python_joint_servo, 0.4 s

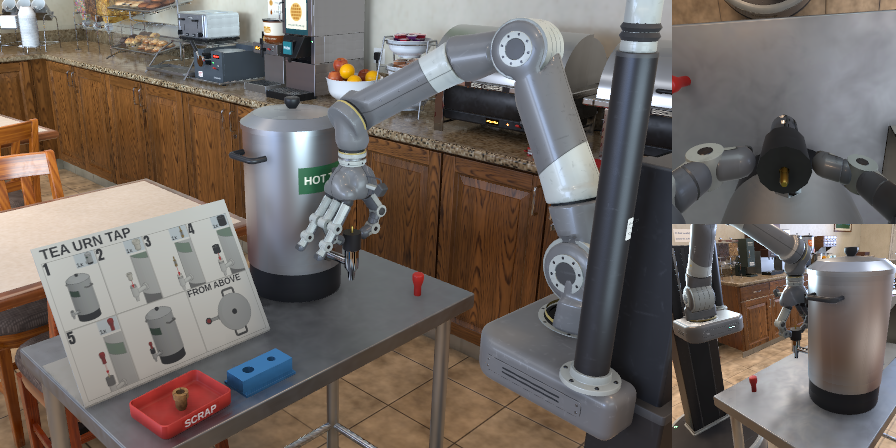R joints 3 20 18 101 -27 72 -91, 572 108 174, -1 0 -100, 2 100 0, 45, tips 0 -35 158, 30 111 168, 0 33 160, -30 116 164. Torso joints 674. Camera -553 1044 759, 73 -58 -35, -62 -78 0
arm.servo_j([0.045, 0.345, 0.308, 1.759, -0.464, 1.248, -1.593])
arm.gripper.move(0.045)
arm.move_thumb(0.000, -0.035, 0.158)
arm.move_index(0.030, 0.111, 0.168)
arm.move_middle(0.000, 0.033, 0.160)
arm.move_ring(-0.030, 0.116, 0.164)
torso.move(0.674)

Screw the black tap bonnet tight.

arm.servo_j([0.152, 0.360, 0.443, 1.760, -0.525, 1.252, -2.362])
arm.gripper.move(0.042)
arm.move_thumb(0.000, -0.033, 0.158)
arm.move_index(0.030, 0.124, 0.157)
arm.move_middle(0.000, 0.029, 0.160)
arm.move_ring(-0.030, 0.125, 0.157)
